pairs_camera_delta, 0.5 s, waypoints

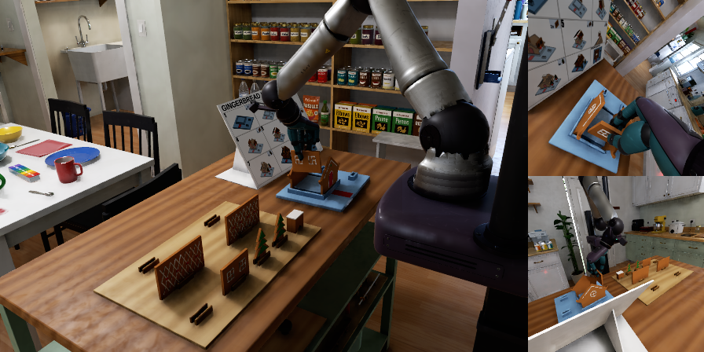R 115 -65 1298, 15 92 35, 57 -37 73, 3, tips 15 36 125, 24 53 127, 6 55 125, -10 38 60, -21 39 55. Base. Camera 629, -4 -91 -41

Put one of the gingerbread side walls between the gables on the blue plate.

position x=+1 y=+17 z=+7 rotation rx=+2.3 ry=-1.6 rz=+3.9 grip=-3 thumb thumb_x=+1 thumb_y=+10 thumb_z=-3 index index_x=-2 index_y=-6 index_z=-2 middle middle_x=+0 middle_y=-5 middle_z=-2 ring ring_x=+0 ring_y=+0 ring_z=+0 little little_x=+1 little_y=+0 little_z=+0 | base forward=+0 left=+0 turn_left=+0.0
